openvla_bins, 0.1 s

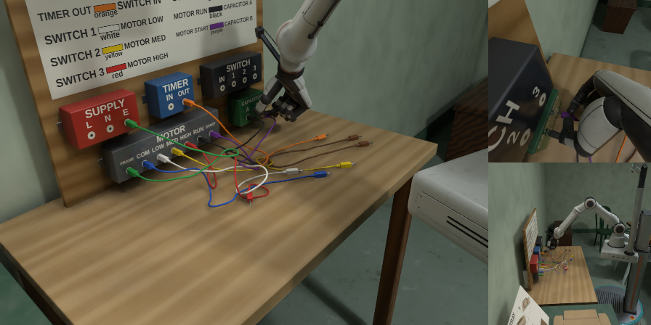R 57 -128 1177, -53 67 51, 65 -6 76, 0, tips 26 51 154, 26 79 156, 9 64 89, -15 61 80, -32 59 72. Base. Camera 497, -4 -88 -48

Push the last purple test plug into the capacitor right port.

128 128 128 128 128 128 0 128 128 128 128 128 128 128 128 128 128 128 128 128 128 128 128 128 128
